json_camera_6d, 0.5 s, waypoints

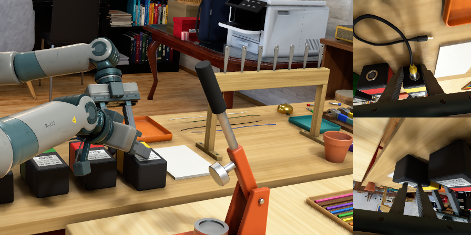R -83 73 1209, 40 30 87, -86 -22 47, 24. L -130 75 1340, 23 92 -31, 89 -7 44, 46. Camera 1286, 8 -95 -31
{"right": {"position": [-0.083, 0.073, 1.209], "rotation": [-0.328, 0.929, -0.171, -0.858, -0.217, 0.465], "gripper": 0.024}, "left": {"position": [-0.130, 0.075, 1.340], "rotation": [-0.389, 0.374, 0.842, 0.893, -0.070, 0.444], "gripper": 0.046}}

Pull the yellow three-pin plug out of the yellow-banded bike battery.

{"right": {"position": [-0.082, 0.093, 1.213], "rotation": [-0.349, 0.914, -0.207, -0.854, -0.220, 0.471], "gripper": 0.024}, "left": {"position": [-0.128, 0.077, 1.340], "rotation": [-0.390, 0.374, 0.841, 0.893, -0.069, 0.445], "gripper": 0.000}}
